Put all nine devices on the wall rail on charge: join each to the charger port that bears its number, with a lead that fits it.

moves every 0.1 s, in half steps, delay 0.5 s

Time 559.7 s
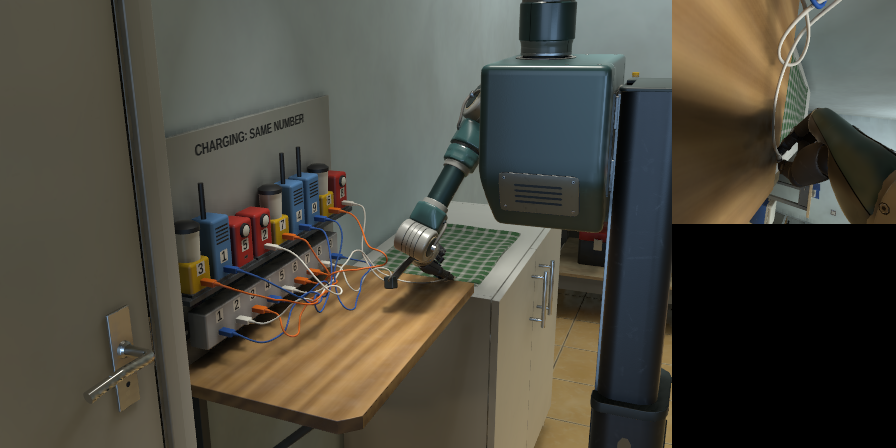C517 R557655638568568529461499592000t507539623i517556626m506545562r490542556l478542551e579556626

Rt512523491r500501499
hold
hold
hold
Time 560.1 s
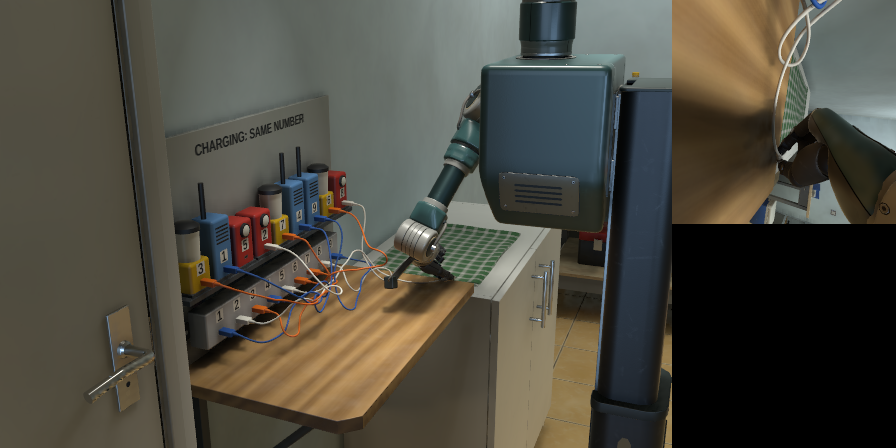C517 R557655638568568529461499592000t506538623i517556626m506545562r490542556l478542551e579556626

hold
hold
hold
hold
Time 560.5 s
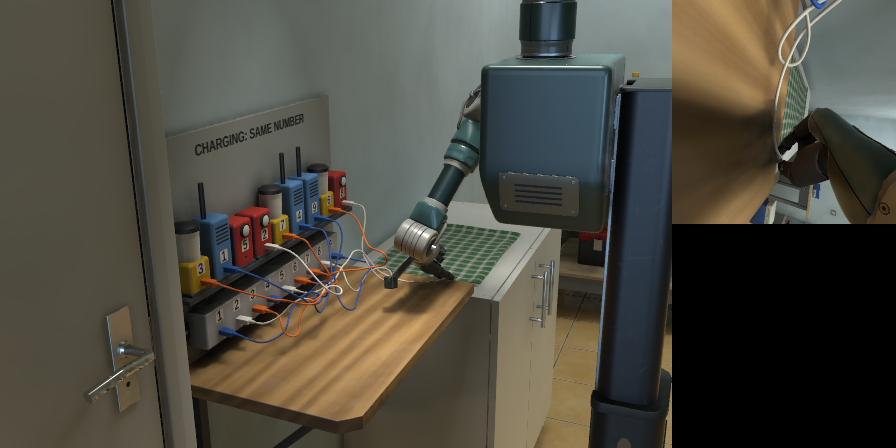C517 R557655638568568529461499592000t507538623i517556626m506545562r490543556l478542551e579556626

hold
hold
hold
hold
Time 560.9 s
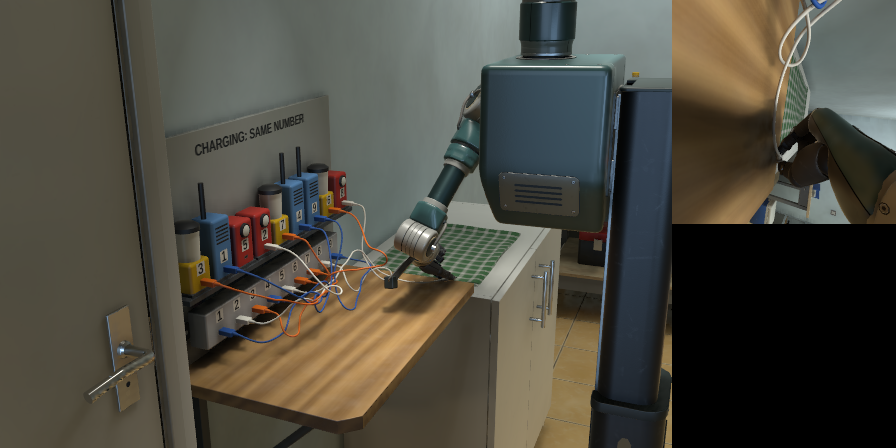C517 R557655638568568529461499592000t506537623i517556626m506545562r490543556l478542551e579556626

hold
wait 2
Rt513524490i504476488
hold
hold
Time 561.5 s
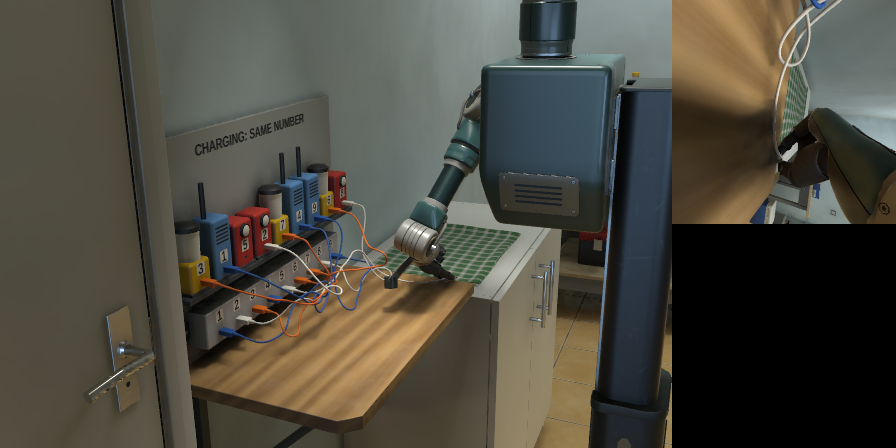C517 R557655638568568529461499592000t506537623i517556626m506545562r490543556l478542551e579556626

hold
hold
hold
hold
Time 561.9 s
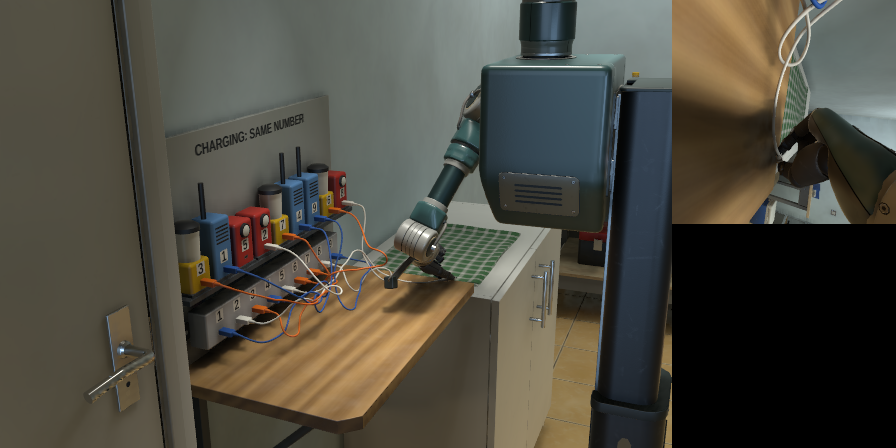C517 R557655638567568529461499592000t507536623i516556625m506545562r490543556l478542551e579556626

Rt507527489i504476489
hold
hold
hold
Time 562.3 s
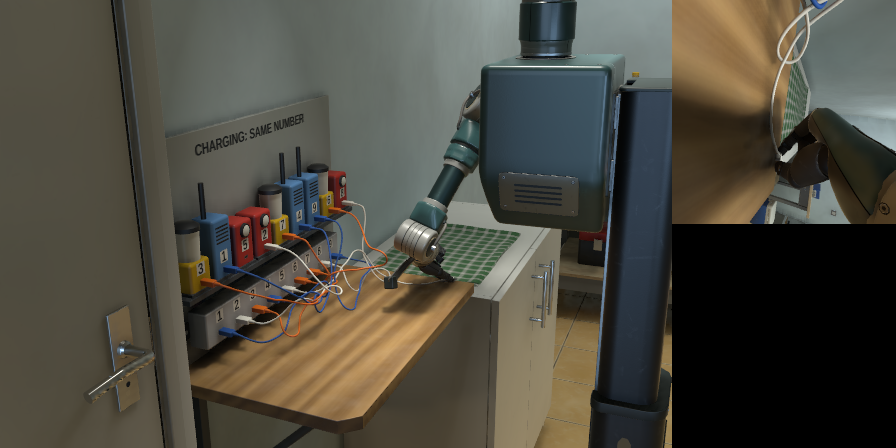C517 R557655638567568529461499592000t510535624i516556625m506545562r490543556l478542551e579556626

hold
hold
hold
hold
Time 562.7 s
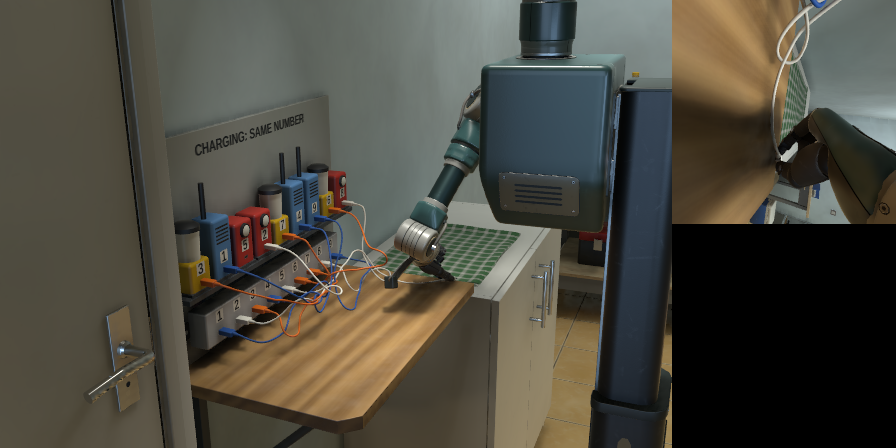C517 R557655638568568529461499592000t509536624i518556626m506545562r490543556l478542551e579556626

hold
Rt513525490
hold
hold
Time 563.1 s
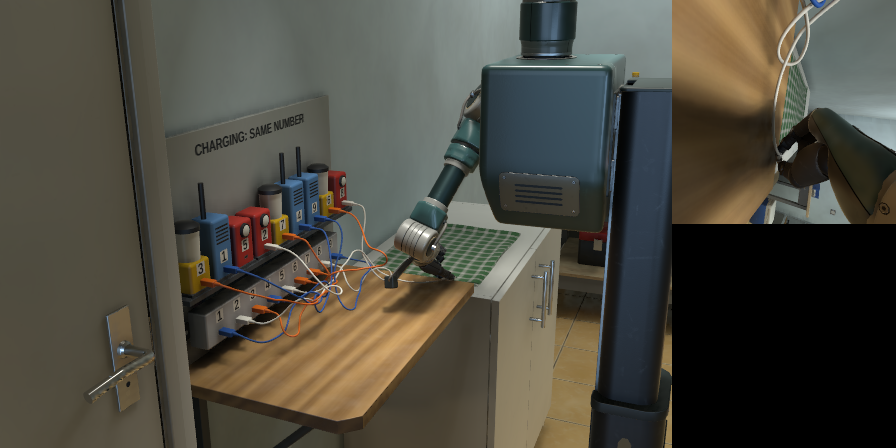C517 R557655638568568529462499592000t506537623i518556626m506545562r490543556l478542551e579556626

Rt512523491i502478490
Rt512520493i502482492
Rt511517494i501484493
R502508494497498500500t509515495
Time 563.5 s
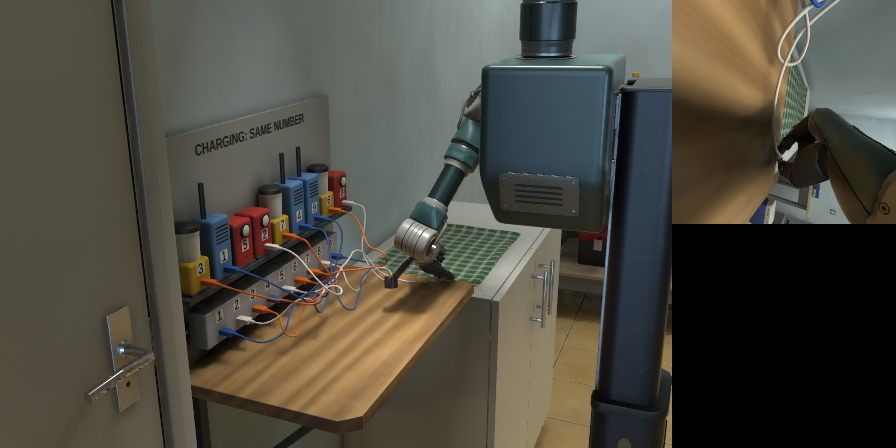C517 R557655638568568529462499592000t507537623i518556626m506545562r490543556l478542551e579556626

Rt508513496i498485494
R502504497t507514496i502486495
Rt504515496
Rt503514496i502487496
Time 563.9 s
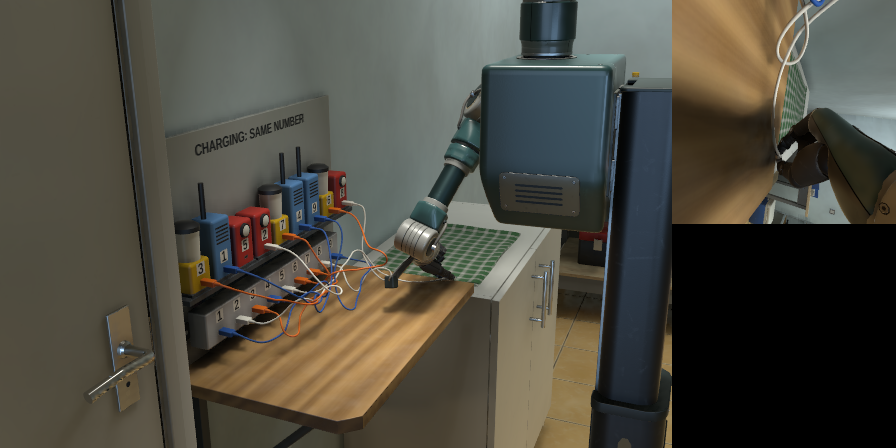C517 R558654639568567529462498592000t508537623i521555626m506545562r490543556l478542551e579556626

Ri501488496
Rt503514496
hold
R504500498t503513496i502489496
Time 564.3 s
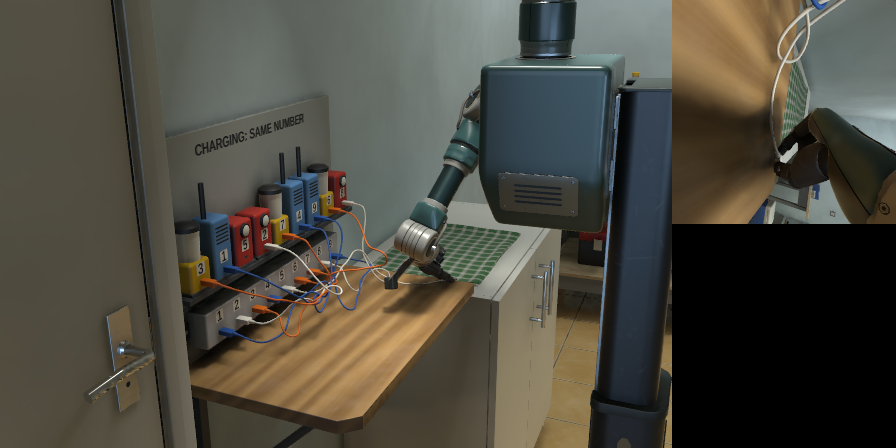C517 R557655638568568529461499592002t511534624i517556625m506545562r490543556l478542551e579556626

R504490498t503512497
R505478494t502511497i501490496
R504464488t504508498i500494498
R504464488t505506499i499496499m500500502r500500502l501500501
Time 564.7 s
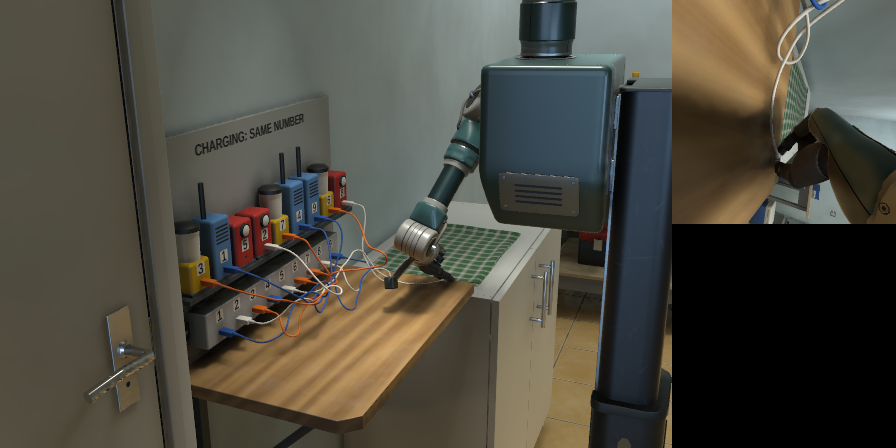C517 R557655638568568529461499592002t509534624i517555626m506545562r490543556l478542551e579556626

Rm500500504r500499503l501499502
Rr500499503l501499503
Ri501494498m500500503r500499502
hold
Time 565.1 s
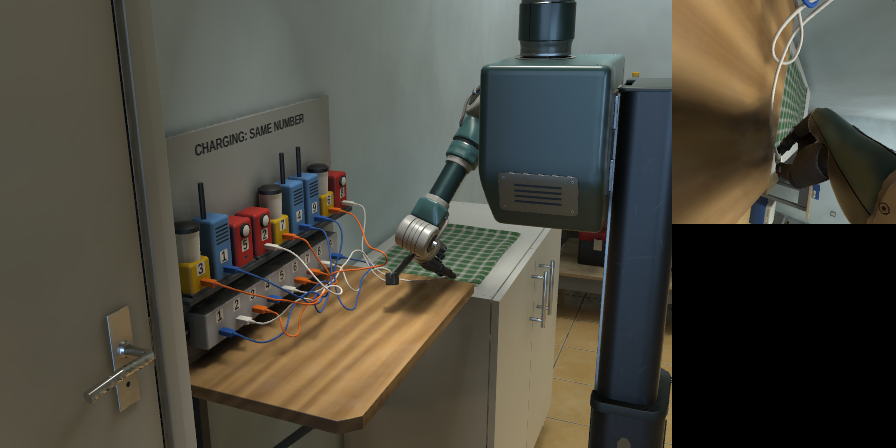C517 R558652638568568529461500592001t508534624i517555626m506545562r490543556l478542551e580555627

R502502497500506500500
R504508498500516500500
R506514499500522500500
R504516501500524503500
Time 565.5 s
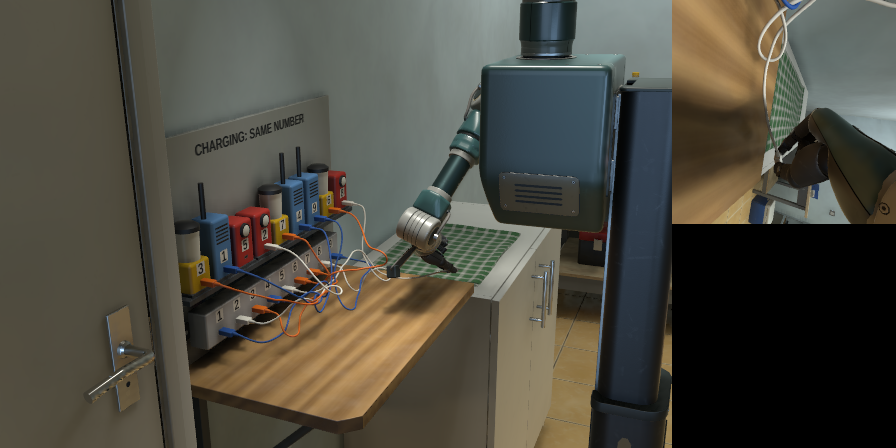C517 R558649637567568529461500592003t511533625i516557626m506544566r490542559l479541553e583553627

R504514501500524503500
R503512500499526502500
R500512500500526500500
R500512500500524500500
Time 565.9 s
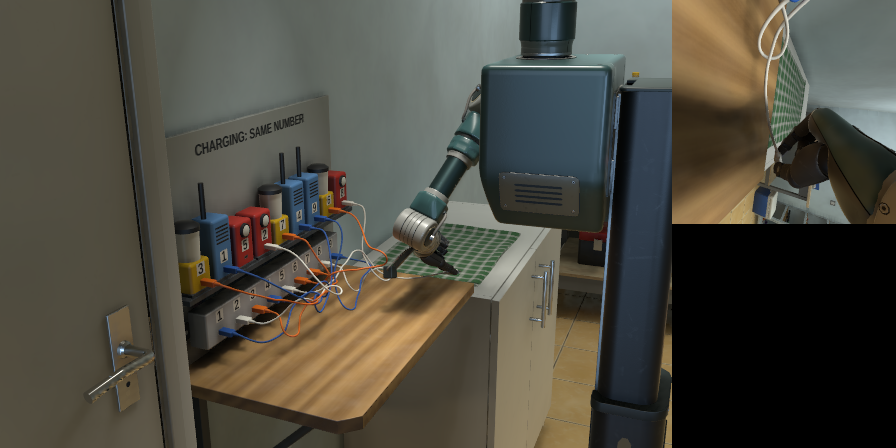C517 R559650637570568523468500595003t511533625i516557626m507544567r490541559l479541554e582553627

R500508500499520502500t501504499i500497499r500500501
Rt500501500i500499500r500500501
Rt500499500i500501500r500500499
Rt500498500i500502500r500500499
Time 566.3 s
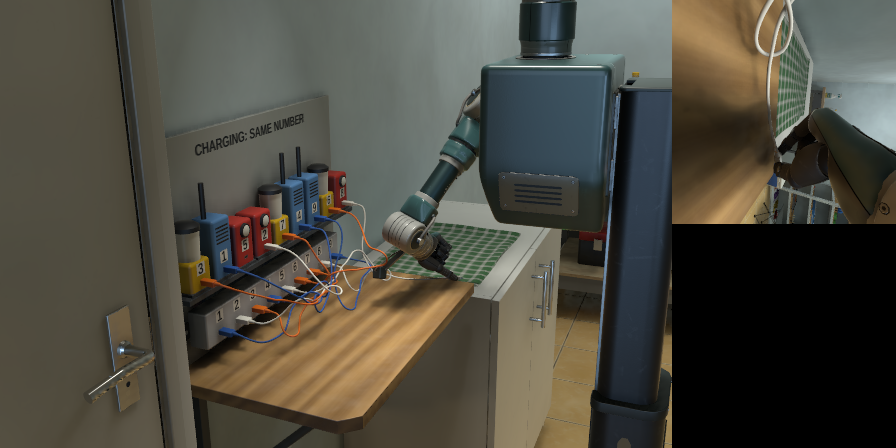C517 R560654637572569510487500599003t511533625i516557626m507544567r490541559l479541554e579556626

Rt500498500i500502500
Rt501498500i500503500
Rt502497500i499507500m500500502r500500502l500500502
Rt503499499i499508499l500498503
